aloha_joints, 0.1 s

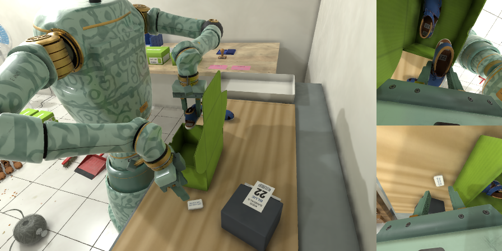R joints 98 69 -122 121 74 -55 52, 428 -295 96, 31 15 -94, -44 90 0, 44. L joints 85 11 -91 107 115 -112 49, 363 -15 165, 0 1 -100, -99 -10 0, 36. Torso joints 340. Base. Camera 631 -669 597, -33 75 -57, 94 34 -10
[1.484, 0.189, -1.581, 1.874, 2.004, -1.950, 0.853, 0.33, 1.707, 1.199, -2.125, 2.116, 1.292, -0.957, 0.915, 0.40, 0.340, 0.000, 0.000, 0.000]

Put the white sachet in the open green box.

[1.461, 0.001, -1.568, 1.676, 1.982, -1.953, 0.749, 0.24, 1.708, 1.201, -2.124, 2.117, 1.293, -0.957, 0.912, 0.40, 0.340, 0.000, 0.000, -0.001]
